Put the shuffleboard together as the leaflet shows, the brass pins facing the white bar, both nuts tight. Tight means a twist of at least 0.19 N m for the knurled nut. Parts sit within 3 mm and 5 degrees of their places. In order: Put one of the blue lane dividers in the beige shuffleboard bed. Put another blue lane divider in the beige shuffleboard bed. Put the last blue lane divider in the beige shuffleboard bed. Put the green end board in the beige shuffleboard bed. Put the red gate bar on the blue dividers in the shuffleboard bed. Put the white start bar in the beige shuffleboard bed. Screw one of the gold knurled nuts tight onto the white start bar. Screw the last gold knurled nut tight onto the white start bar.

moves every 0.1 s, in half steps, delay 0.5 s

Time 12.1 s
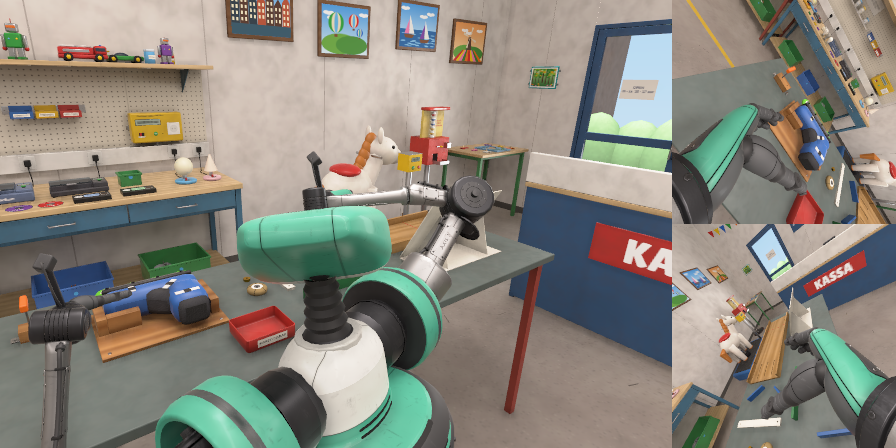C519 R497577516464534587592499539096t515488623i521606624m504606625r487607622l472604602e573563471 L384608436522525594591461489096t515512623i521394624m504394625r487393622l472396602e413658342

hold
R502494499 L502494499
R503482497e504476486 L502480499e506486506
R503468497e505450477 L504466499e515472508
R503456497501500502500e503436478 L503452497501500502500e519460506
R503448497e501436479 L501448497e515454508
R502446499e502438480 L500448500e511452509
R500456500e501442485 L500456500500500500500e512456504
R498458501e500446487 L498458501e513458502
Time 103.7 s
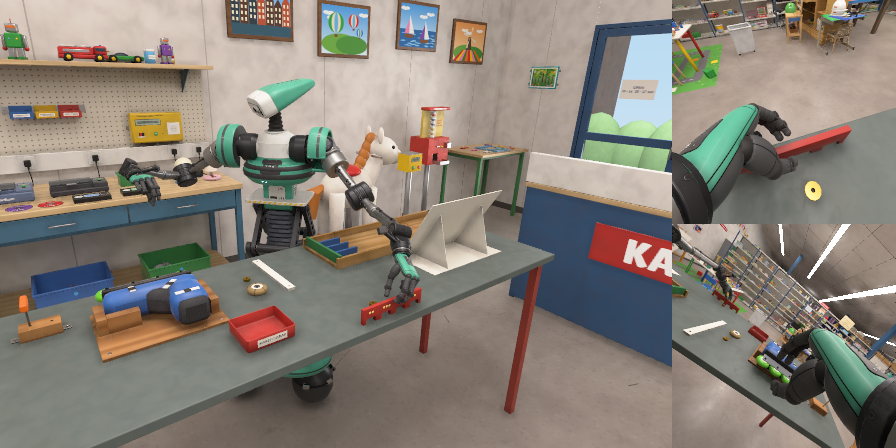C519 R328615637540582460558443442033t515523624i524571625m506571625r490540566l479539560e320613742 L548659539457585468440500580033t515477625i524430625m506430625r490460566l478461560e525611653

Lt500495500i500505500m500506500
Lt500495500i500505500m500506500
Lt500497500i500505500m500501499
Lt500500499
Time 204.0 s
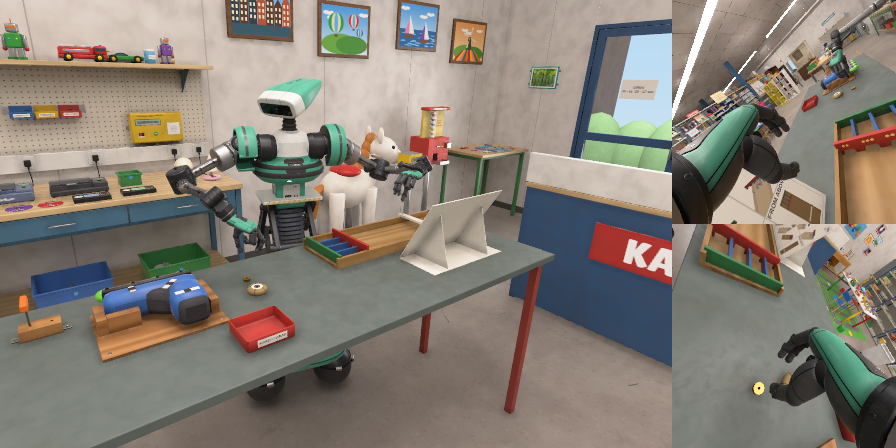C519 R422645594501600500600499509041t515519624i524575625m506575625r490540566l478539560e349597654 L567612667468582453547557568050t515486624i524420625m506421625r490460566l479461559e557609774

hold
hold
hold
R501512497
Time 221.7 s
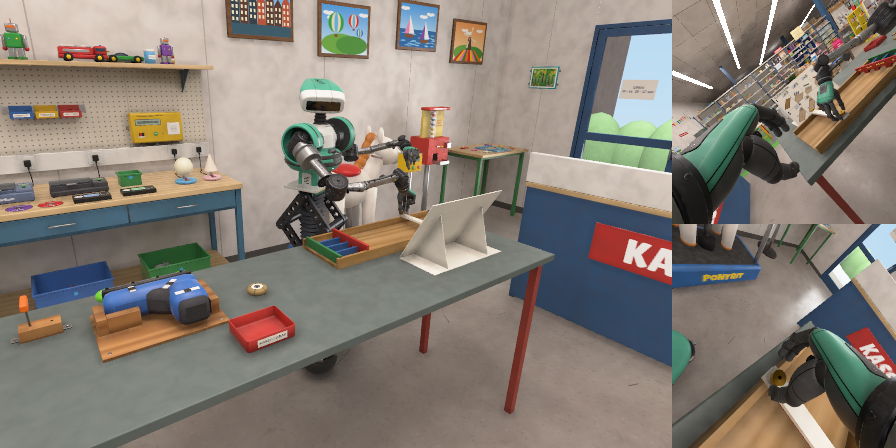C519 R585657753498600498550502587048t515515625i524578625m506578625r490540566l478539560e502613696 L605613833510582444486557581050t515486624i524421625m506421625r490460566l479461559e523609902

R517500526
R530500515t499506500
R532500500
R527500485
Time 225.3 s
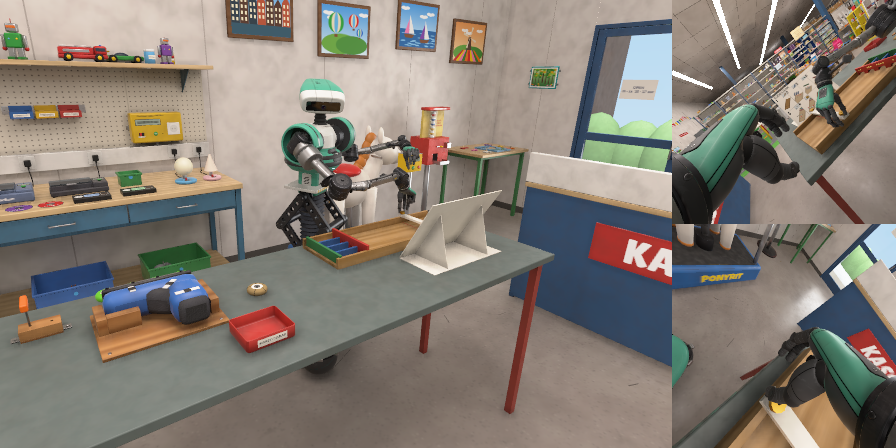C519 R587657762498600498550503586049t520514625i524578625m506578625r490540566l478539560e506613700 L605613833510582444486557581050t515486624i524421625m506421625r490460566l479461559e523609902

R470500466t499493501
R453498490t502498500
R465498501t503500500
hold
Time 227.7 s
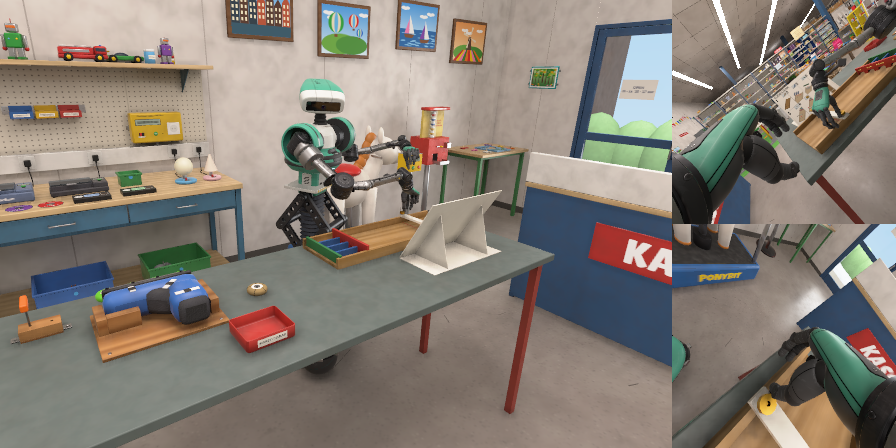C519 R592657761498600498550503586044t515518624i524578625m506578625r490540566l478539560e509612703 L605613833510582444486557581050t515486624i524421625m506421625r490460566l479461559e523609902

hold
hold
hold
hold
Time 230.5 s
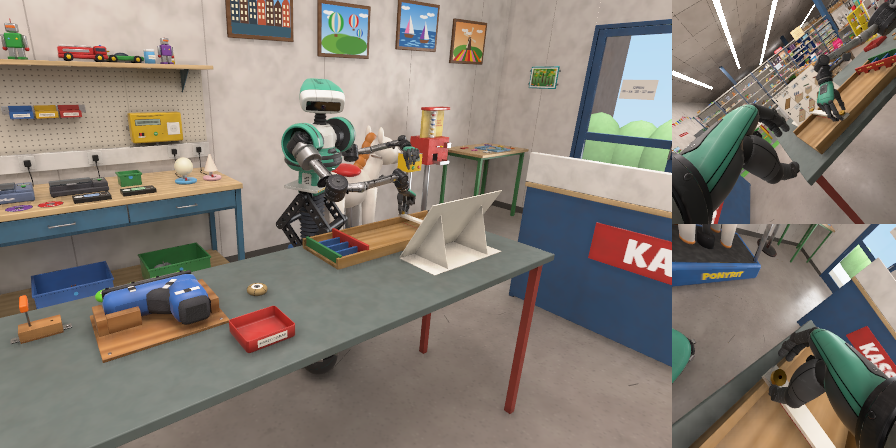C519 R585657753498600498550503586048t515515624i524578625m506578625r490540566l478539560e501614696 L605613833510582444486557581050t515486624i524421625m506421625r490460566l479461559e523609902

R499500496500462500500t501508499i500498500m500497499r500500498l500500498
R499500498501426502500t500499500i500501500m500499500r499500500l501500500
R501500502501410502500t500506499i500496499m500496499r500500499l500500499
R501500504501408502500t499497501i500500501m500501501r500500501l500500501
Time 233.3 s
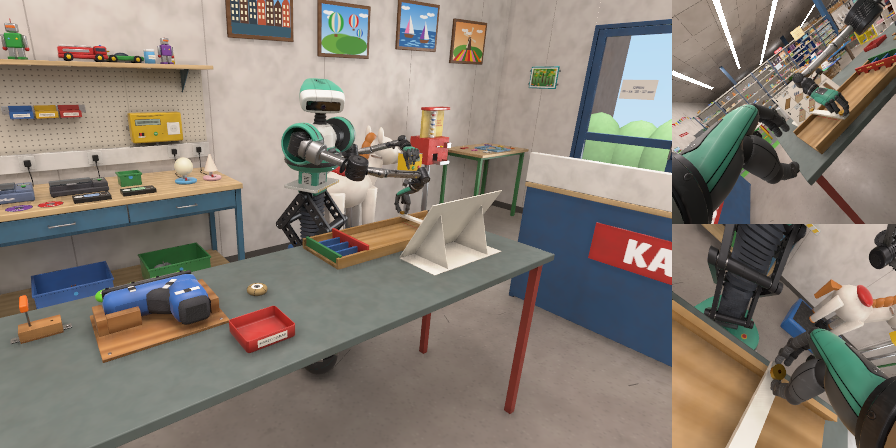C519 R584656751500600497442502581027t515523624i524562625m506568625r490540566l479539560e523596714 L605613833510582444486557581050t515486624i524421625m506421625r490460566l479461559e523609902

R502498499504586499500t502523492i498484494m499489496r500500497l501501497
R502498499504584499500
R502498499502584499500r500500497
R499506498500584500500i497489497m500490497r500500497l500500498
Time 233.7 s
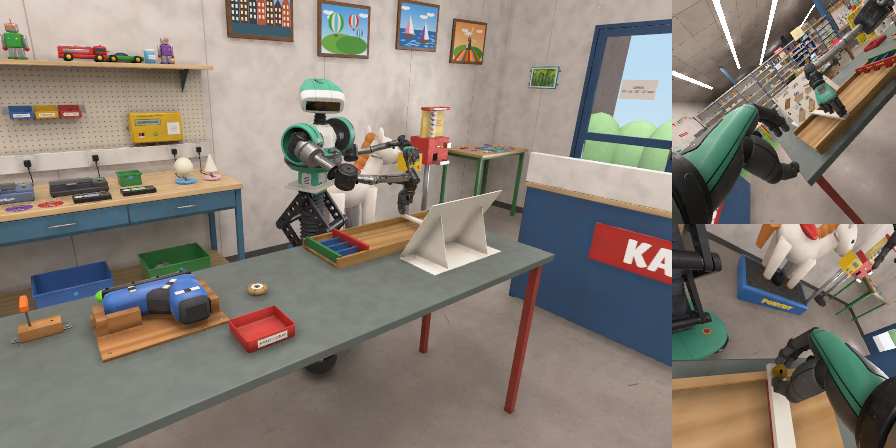C519 R584657751499600497502503600018t515529623i523561625m506564624r490540565l479539559e511602697 L605613833510582444486557581050t515486624i524421625m506421625r490460566l479461559e523609902

R499506496500586500500
R499506496500580500500t504520492i497490496m500490496r500501497l500500498
R498508494501550502500
R498508494499520503500
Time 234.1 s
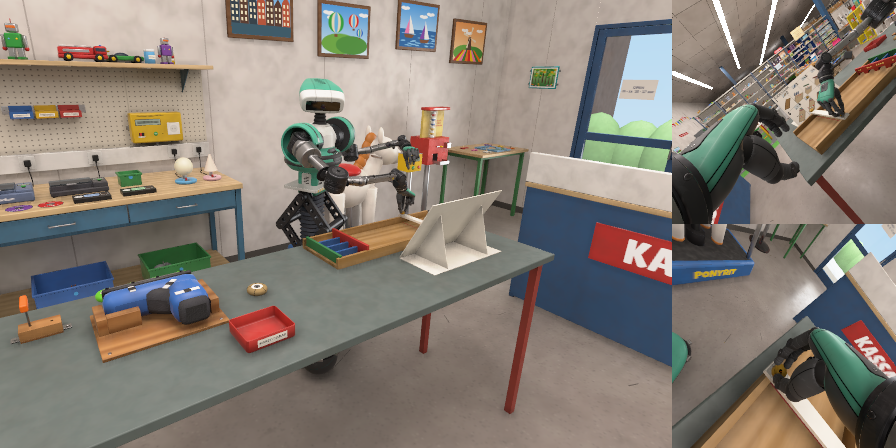C519 R584656751499600498555502583013t516533623i525560625m506563624r490540562l479540555e501603687 L605613833510582444486557581050t515486624i524421625m506421625r490460566l479461559e523609902

Rr499501499l500501499
hold
R499500498500500500500
Rr500502499l500501499
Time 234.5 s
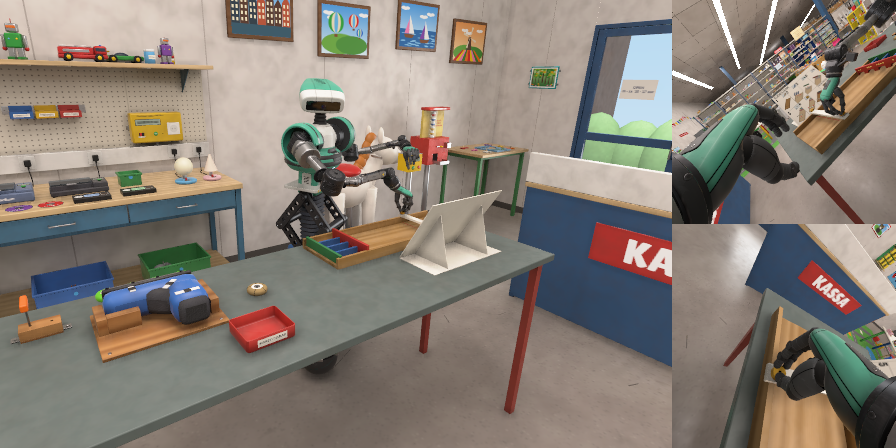C519 R584655751500600499594500535006t513536622i524554624m506561624r490540559l479540553e498606687 L605613833510582444486557581050t515486624i524421625m506421625r490460566l479461559e523609902

hold
hold
R500500500500500500500
hold
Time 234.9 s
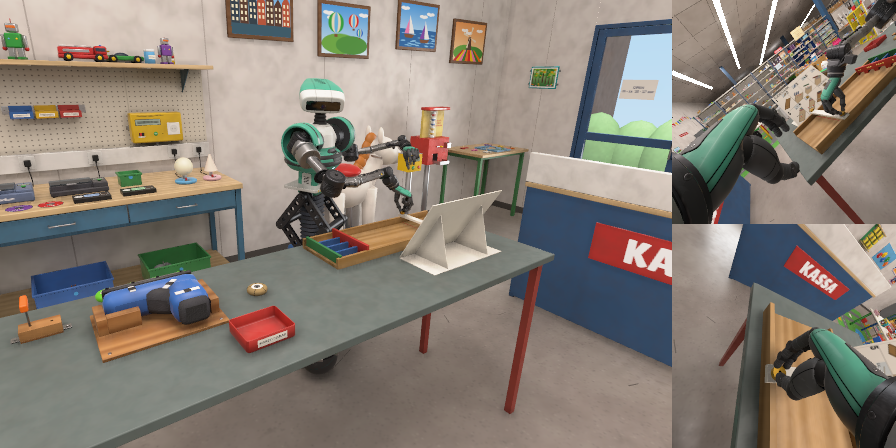C519 R584655751501600499598499520006t513536622i524554624m507562624r490541557l479541552e498607688 L605613833510582444486557581050t515486624i524421625m506421625r490460566l479461559e523609902

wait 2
Rt505519493
R499502498t504515495i498494497m499492497r500500501l500500501
R499504496497500503500t503502499i500505500m500501499r500498504l501498503
R498506494t503488502i500515501m500510501r500497508l501497505
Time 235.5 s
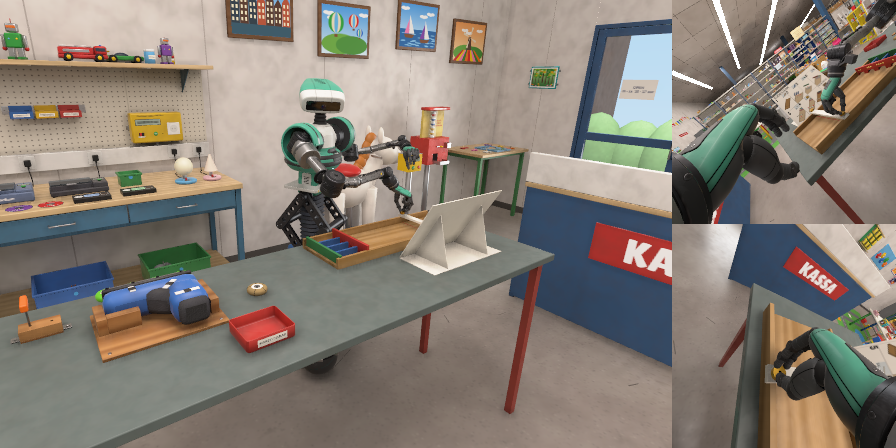C519 R584655751502600500598499520006t513536622i524554624m507562624r490543556l478542551e498607688 L605613833510582444486557581050t515486624i524421625m506421625r490460566l479461559e523609902

R498506494499500503500t502483502i501517501m500512501r500498505l501498507
R499506498t502480502i501519501m500511501
Rt501481502i499510501m500505501r500500502
Rt500495500i499504500r500499503l500500502
Rt500501500i499499500r500500502
Rr500500502
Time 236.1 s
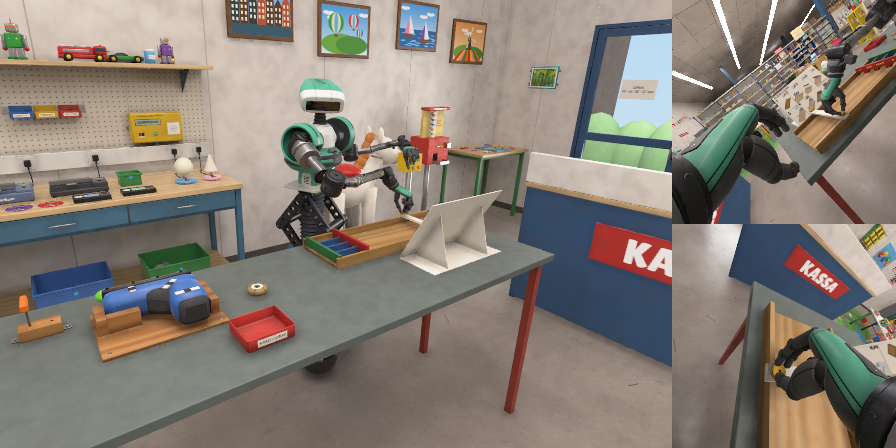C519 R584655751500600498598500520009t514536622i524558624m506564624r490541560l479540553e498607688 L605613833510582444486557581050t515486624i524421625m506421625r490460566l479461559e523609902

R500498500
R499496498
hold
hold
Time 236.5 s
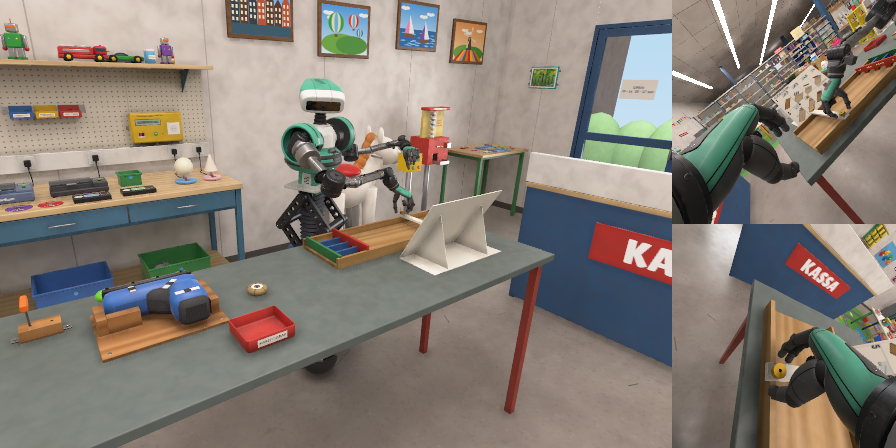C519 R584656751500600498598501520044t515516624i524575625m506574626r490540564l479539559e498607688 L605613833510582444486557581050t515486624i524421625m506421625r490460566l479461559e523609902

R501500502m500499500
R501504502501500502500t500502500i500499500m500498499
R501508502501492502500t500509499i500496500m500495499r500500499l500500499
R501506502499458503500t500502500i500499500m500498500r500500501l501500500
R500500500499422503500t500509498i500496499m500496499r500500499l500500499
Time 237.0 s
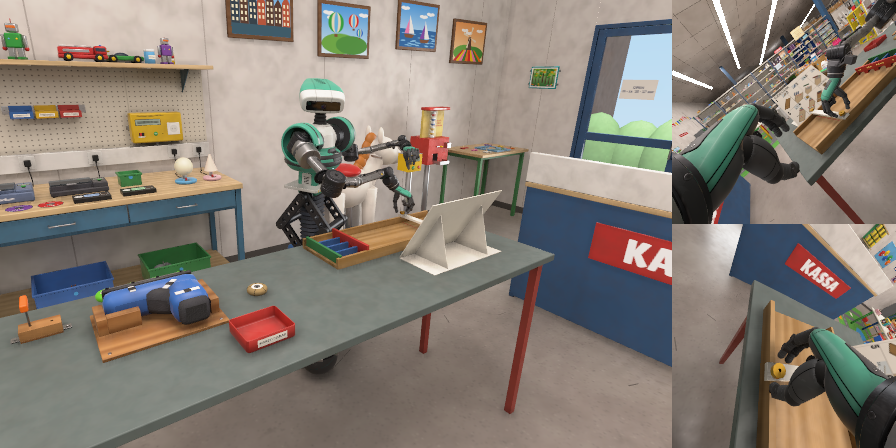C519 R584656751500600498598501520040t516519624i524574625m506574626r490540566l479539560e498607688 L605613833510582444486557581050t515486624i524421625m506421625r490460566l479461559e523609902

R501498497503408501500t499497500i500501500m500502500r500500501l500500501e511466490
R503498497504410499500m500502500
R502496499502408499500
R501498502502404499500
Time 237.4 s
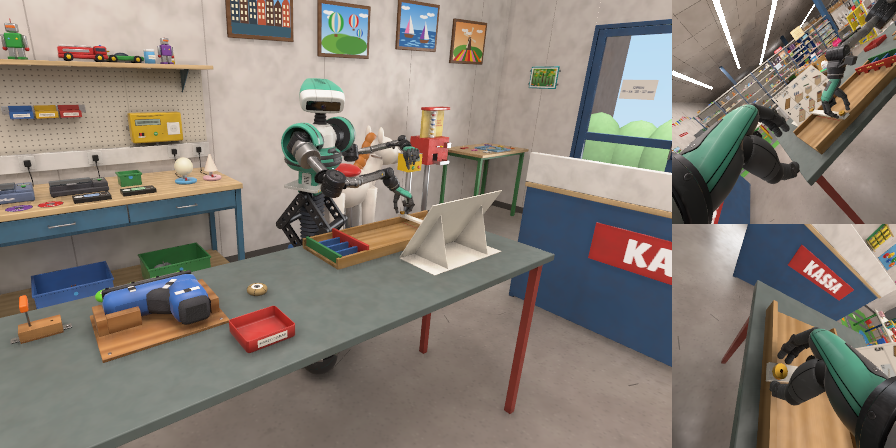C519 R584657751498600498596502527033t516523624i524572625m506571625r490540565l478539559e498607688 L605613833510582444486557581050t515486624i524421625m506421625r490460566l479461559e523609902

R501498502503402501500
R501500502501400502500
R501500502501400502500e572472579
R499500503501402502500
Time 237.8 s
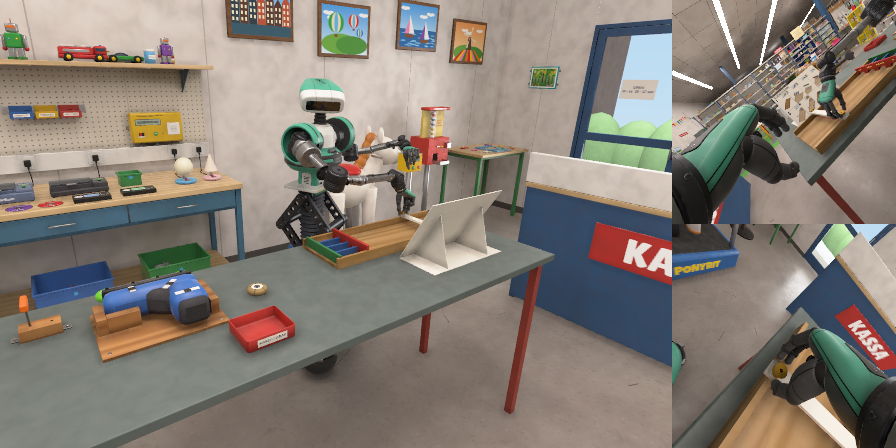C519 R584657751498600498559503580034t515523624i524572625m506572625r490540566l478539560e501601687 L605613833510582444486557581050t515486624i524421625m506421625r490460566l479461559e523609902

R501498502500434500500
R499498503500474500500
hold
hold
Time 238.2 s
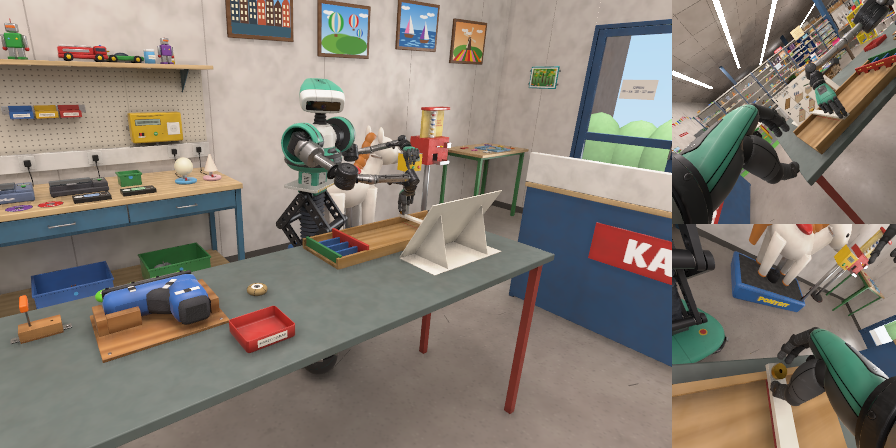C519 R584657751498600498489502599036t515521624i524572625m506572625r490540566l478539560e512601698 L605613833510582444486557581050t515486624i524421625m506421625r490460566l479461559e523609902

R497498497t500501500i500499500m500499500
R497498499497500499500t500504500i500496500m500496500
hold
Ri500496500m500496500
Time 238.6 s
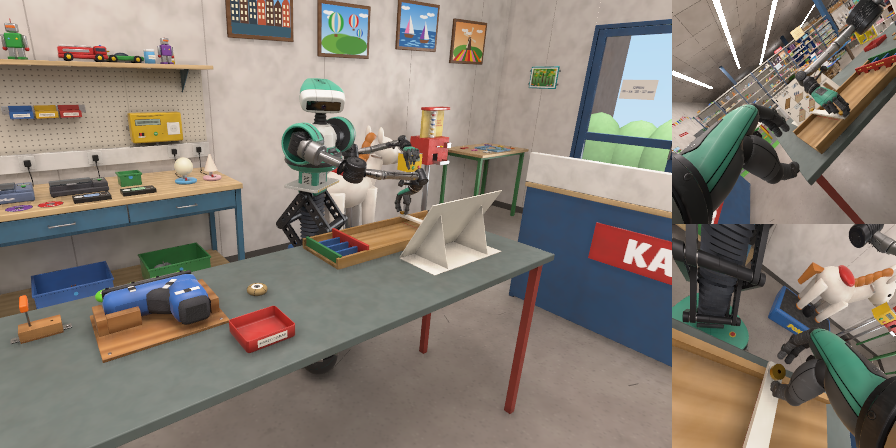C519 R584657751499600499452500588036t515521624i524572625m506572625r490540566l478539560e522597711 L605613833510582444486557581050t515486624i524421625m506421625r490460566l479461559e523609902

Rt500503500i500496500m500496500
Rt500498500i500496500m500496500
Ri500496500m500496500
Ri500496500m500496500
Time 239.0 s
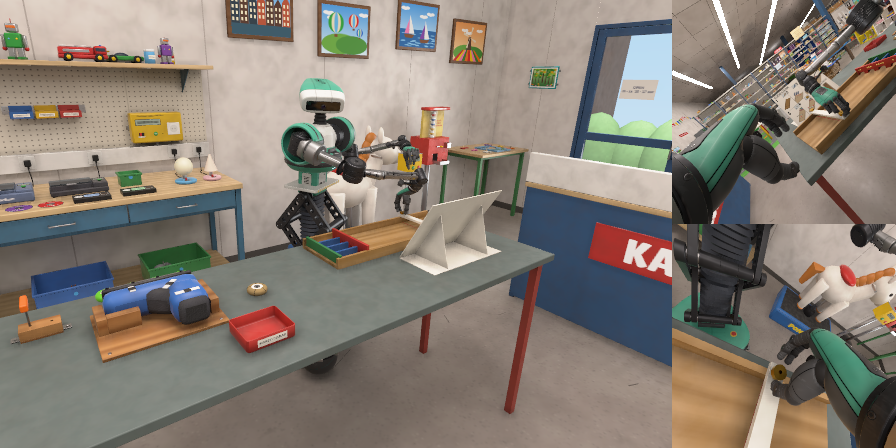C519 R584657751499600498452501588032t515523624i524570625m506570625r490540566l478539560e521597710 L605613833510582444486557581050t515486624i524421625m506421625r490460566l479461559e523609902

Ri500496500m500496500
Ri500495500m500496500
Ri500495500m500496500
Ri500495500m500498500
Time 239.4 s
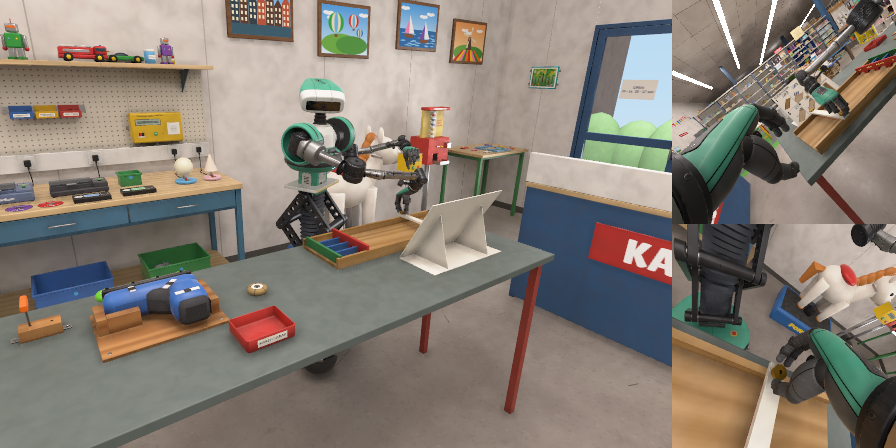C519 R584657751499600498452502588026t515524624i524565625m506565625r490540566l478539560e521596710 L605613833510582444486557581050t515486624i524421625m506421625r490460566l479461559e523609902

Rt501503500i500499499l501500499
R499500498t501512498i499495498m500495498r500500498l501500498
Rt502522494i498491496m499491495r500500497l501500497
R499500498500506500500t502519495
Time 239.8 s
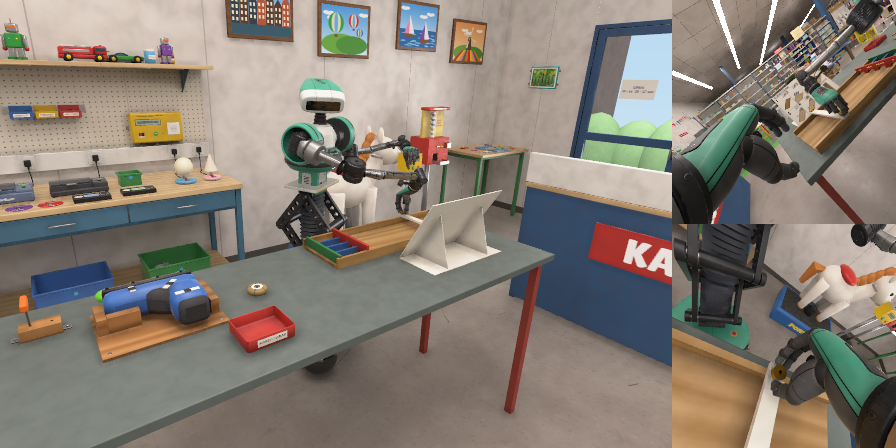C519 R584657751499600498452502588023t515523624i524561625m506561625r490540566l478539560e521597710 L605613833510582444486557581050t515486624i524421625m506421625r490460566l479461559e523609902

R499498498500536500500t501518495i498490496m499490495r500500497l501500497
R501498497501566497500t501518495i498490497m500489496r500500497e457512432
R501498497501582497500t502520494i498489496l500500498
R501496497502586499500t503522493i498488496m500487495r500500497l500500498
R501498497502586499500t504524492i498486495m499484493l500500498
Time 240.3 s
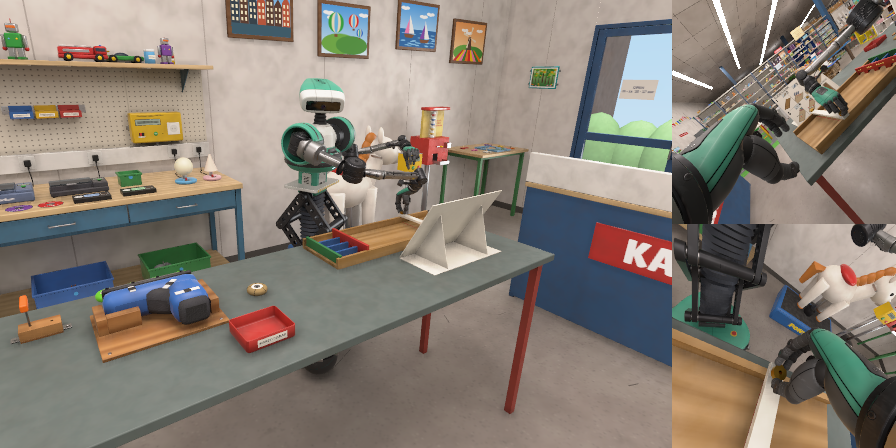C519 R584657751499600498452502588018t515526624i524559625m506560625r490540565l479539558e521597710 L605613833510582444486557581050t515486624i524421625m506421625r490460566l479461559e523609902

R501498496501586497500t505524492m498484492r500501497l500501498e448494443
R499498496501586497500m498483492l500501498
R499498496502580499500t507524492l500501498
R499498498502552499500r499501498
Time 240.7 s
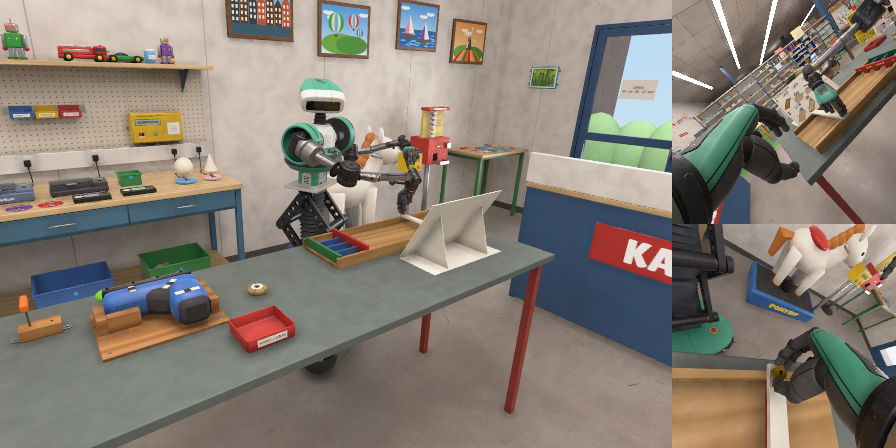C519 R584657751499600497492503600017t514528623i523558625m507561625r490540561l479539555e513599699 L605613833510582444486557581050t515486624i524421625m506421625r490460566l479461559e523609902

R499498498
Rt510522492i496487494m499482490l500501499
Rt511522493m499481490r500502499
R497504497500504500500t505519493i497488496m499483493
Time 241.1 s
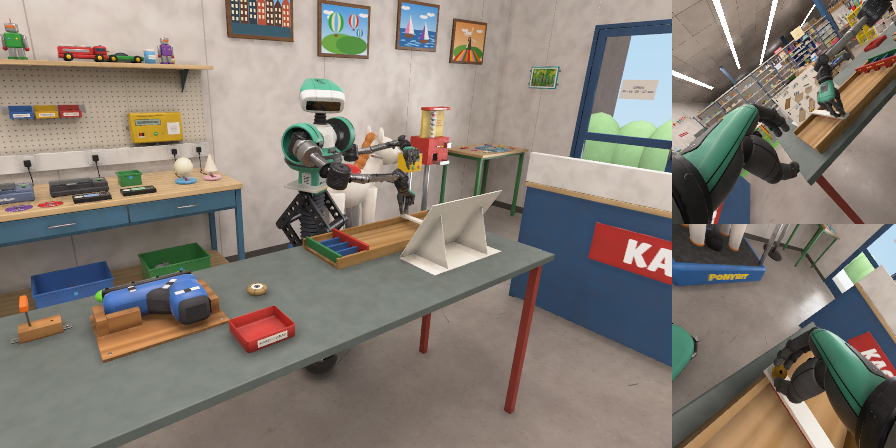C519 R584657751499600498553502585015t511529623i525557625m505561626r491540558l479540553e503599687 L605613833510582444486557581050t515486624i524421625m506421625r490460566l479461559e523609902

R498506494500516500500
R498506494500532500500
R498508492499550503500t505521492
R498508492499562503500
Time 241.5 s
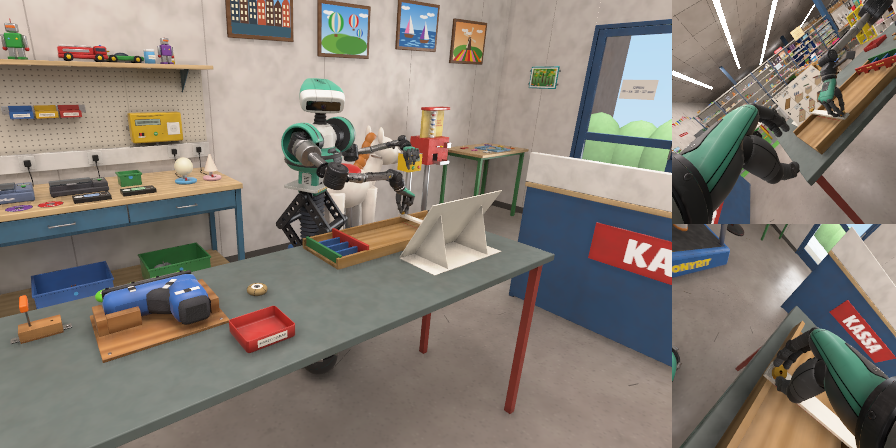C519 R584656751500600499571501571007t513535622i524554624m506560626r490541557l478541551e501598685 L605613833510582444486557581050t515486624i524421625m506421625r490460566l479461559e523609902

R498508492498570501500
R498508492498568501500
R498508492498544501500
hold
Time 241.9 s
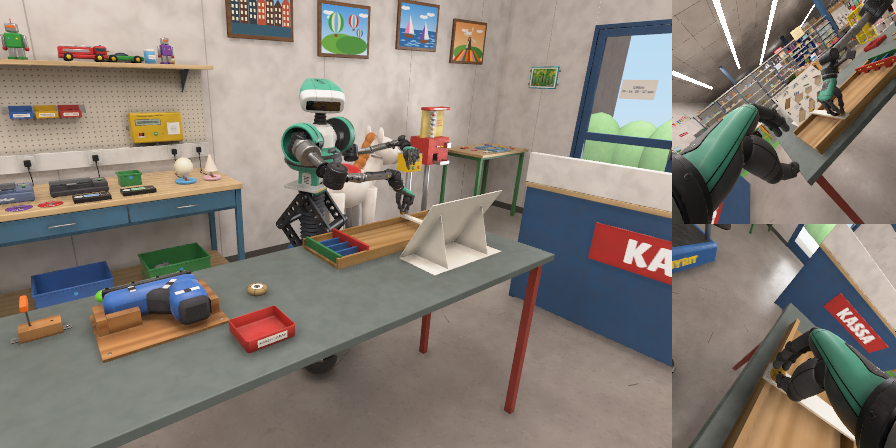C519 R584656751500600499578501562006t512535622i525552625m507560626r490543556l478542551e500598685 L605613833510582444486557581050t515486624i524421625m506421625r490460566l479461559e523609902

hold
hold
R499500498500500500500
hold
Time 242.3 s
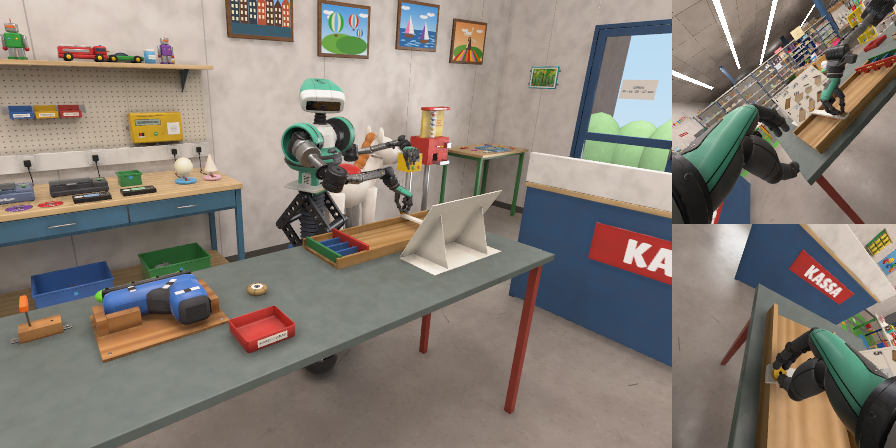C519 R584655752500600499597500525005t508536622i525551624m507560627r490543556l478542551e500602687 L605613833510582444486557581050t515486624i524421625m506421625r490460566l479461559e523609902

hold
hold
R500500500500500500500
hold
hold
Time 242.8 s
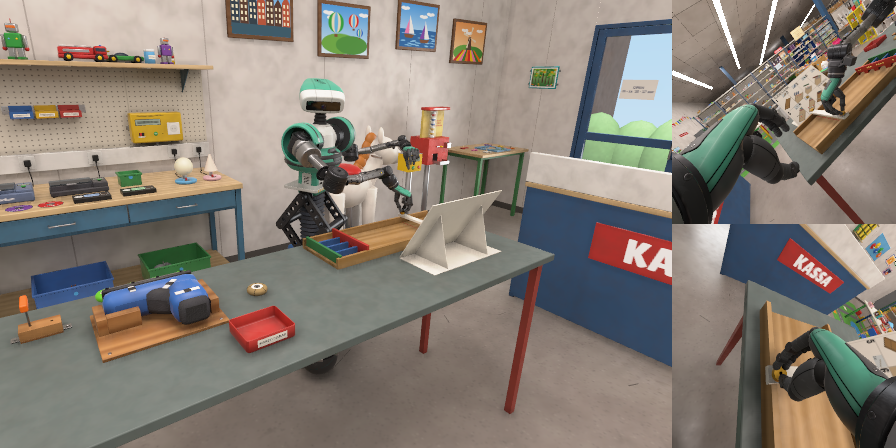C519 R585655752501600498599499514004t507536622i524550624m507560626r490543556l478542551e501603687 L605613833510582444486557581050t515486624i524421625m506421625r490460566l479461559e523609902

hold
R499500498t510520492i497493496
R498504494499504503500t509511497i498500499m499492495r500499502l500499501
R497508490499504504500t509495501i500514501m499505498r500498507l501499503
R496508489499504504500t508485503i501519502m500513499r500499506l501498507
Rt507482503i501519502m500514500r500499504
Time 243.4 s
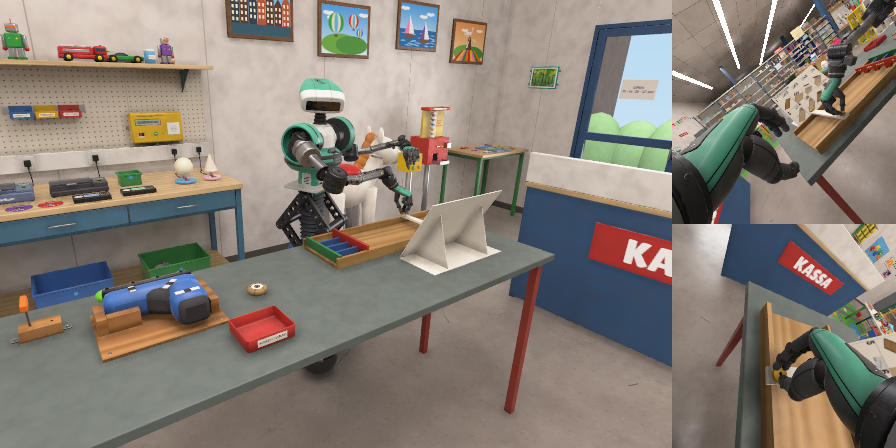C519 R585655752502600499599499514004t507535622i524550624m507560626r490543556l478542551e500603687 L605613833510582444486557581050t515486624i524421625m506421625r490460566l479461559e523609902

Rt505481502i501521501m500512500r500500502
Rt501493500i499510500m500504500r500500502l500500502
Rt500499500i499504500r500500502l500500502
Rt499502500i499498500r500500502
R499496503t499502500m500499500
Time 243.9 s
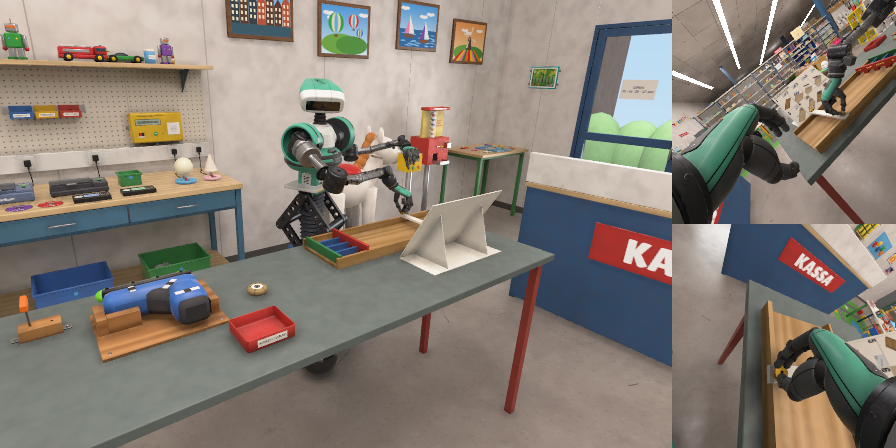C519 R584655752500600499599500513007t510536622i524554623m506563625r490541560l478540553e500603687 L605613833510582444486557581050t515486624i524421625m506421625r490460566l479461559e523609902

Rr500499501
Rr500499501
hold
hold
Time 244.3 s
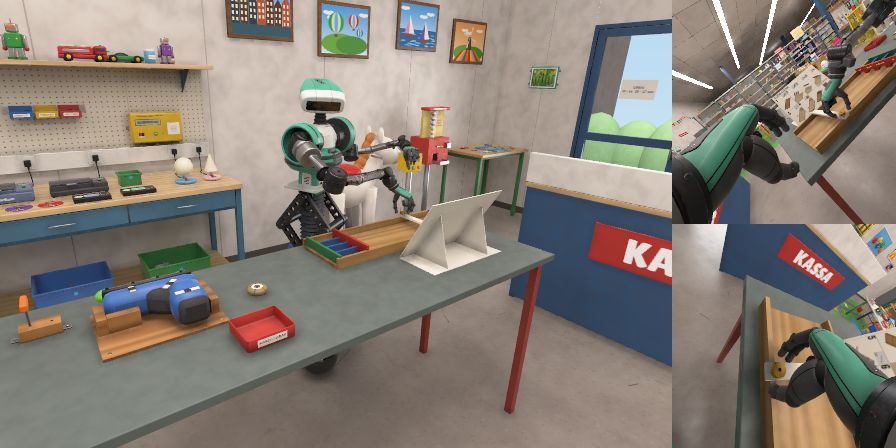C519 R584657750499600498599501512043t516517624i524576625m506575625r490541564l479539559e500603687 L605613833510582444486557581050t515486624i524421625m506421625r490460566l479461559e523609902

hold
R500500500t500505500i500495500m500495500
R501502502
R501504502501500502500
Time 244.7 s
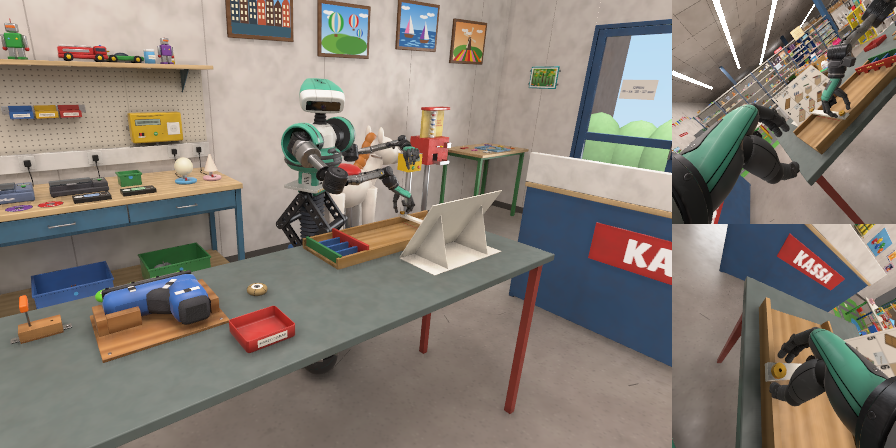C519 R584656751499600498599501512040t515519624i524574625m506574625r490541565l479539560e500603687 L605613833510582444486557581050t515486624i524421625m506421625r490460566l479461559e523609902

R501504502t500503500
Rt501511498i499495499m500495499r500500498l500500498
Rt500501500i500499500m500499500r500500501l501500500
Rt500507498i500496499m500496499r500500499l500500499
Rt501513496i500493499m500493498r500500498l500500498
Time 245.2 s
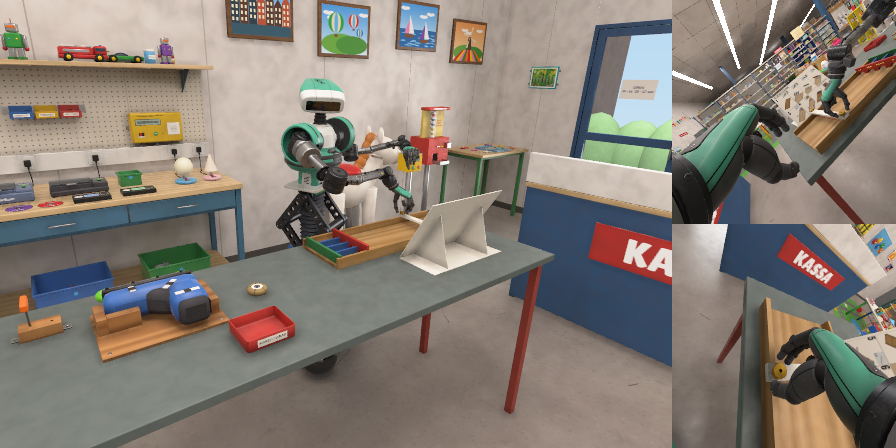C519 R584656751499600498599501512032t515523624i524570625m506570625r490540566l479539560e500603687 L605613833510582444486557581050t515486624i524421625m506421625r490460566l479461559e523609902

Rt502524492i499487497m499488496l500500497
Rt502523492m499489496r500500497
R502498499500502500500t502523492i498491497m499488496r500500497l501501498
R502498499500520500500t502524491i498491497m500487495l501501498
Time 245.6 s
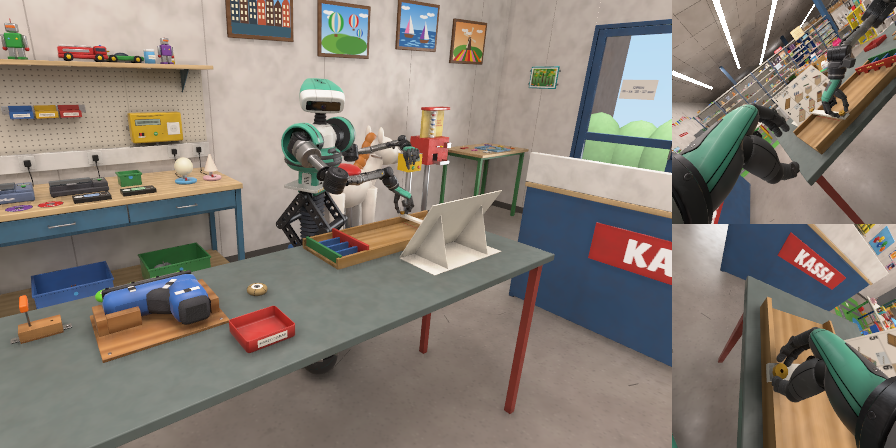C519 R584657751498600498599502512024t515528624i523567625m506567625r490540565l479539559e501603688 L605613833510582444486557581050t515486624i524421625m506421625r490460566l479461559e523609902

R502500499500538500500i498490497r500500497l501501498
R502500499500544500500r500500497l500500498
R501500497498544501500t505525491l500500498
R499500498498528501500
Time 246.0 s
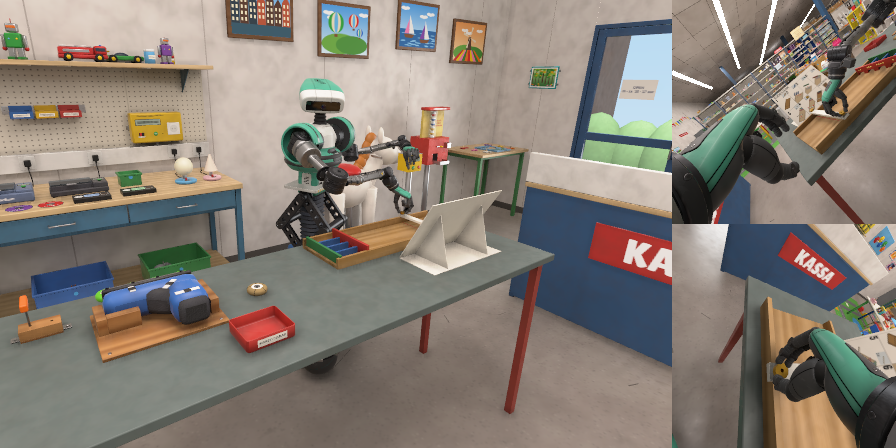C519 R584657751498600499599502512016t515532623i524561624m506564624r490540562l479539556e501603688 L605613833510582444486557581050t515486624i524421625m506421625r490460566l479461559e523609902

Rt509525490i499493497m499486494r500501498l500501498
hold
hold
R501500496500516500500t510525490i498492497m499485494r499501499l500501499
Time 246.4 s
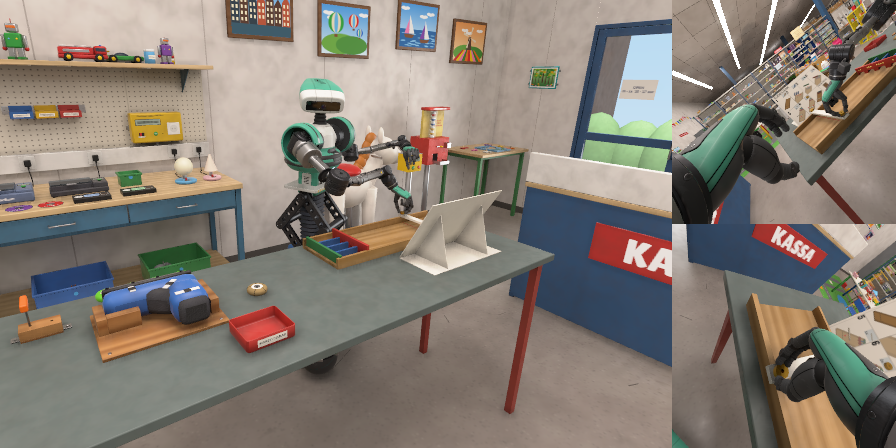C519 R584657751498600499599501486016t511531623i523560624m507565625r490540559l479540554e503606691 L605613833510582444486557581050t515486624i524421625m506421625r490460566l479461559e523609902

R500502494500536500500e514504518
R500502494498562501500
R500502494498580501500t512524491i497491497r500502500
R500502494498558501500
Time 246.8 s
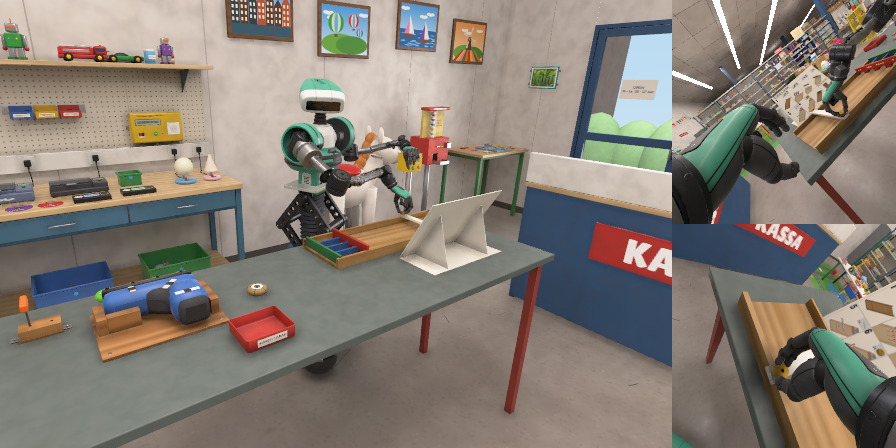C519 R584657751498600499598501478016t511532623i524560624m507565625r491541557l479541551e504607693 L605613833510582444486557581050t515486624i524421625m506421625r490460566l479461559e523609902

hold
Rt516525490m498484493
Ri497489496m498487494r500500499
R500502500500504500500
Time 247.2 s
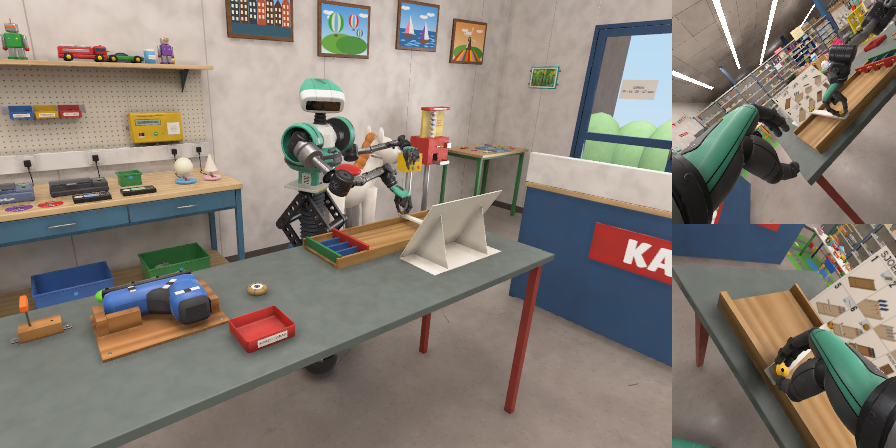C519 R584657751499600499589501454015t510533623i525560624m507565625r490541556l478542551e507608698 L605613833510582444486557581050t515486624i524421625m506421625r490460566l479461559e523609902

R500502500500516500500t513526490i497487495m500491496
R503502501500532500500
R503502501500542500500i497485495m500494498e521504537
R503502501500546500500
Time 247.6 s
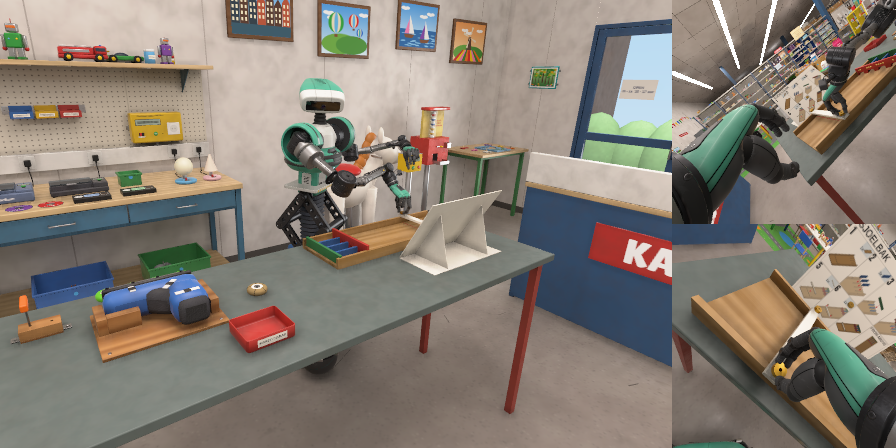C519 R584656751499600499575500434016t511532623i524562625m507563624r490543556l478542551e510610703 L605613833510582444486557581050t515486624i524421625m506421625r490460566l479461559e523609902

R503502501500532500500
R505502503500512500500
hold
Rt515525489i498484494m500497498
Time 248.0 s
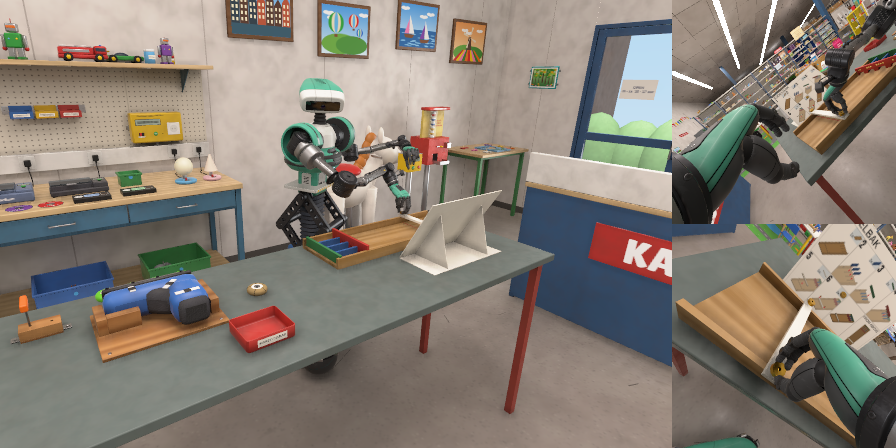C519 R584657750499600499564500423015t512532623i524564625m506560623r490543556l478542551e511611706 L605613833510582444486557581050t515486624i524421625m506421625r490460566l479461559e523609902

R507502502500502500500
R508502504500516500500
R509502503500528500500
R509502503500524500500
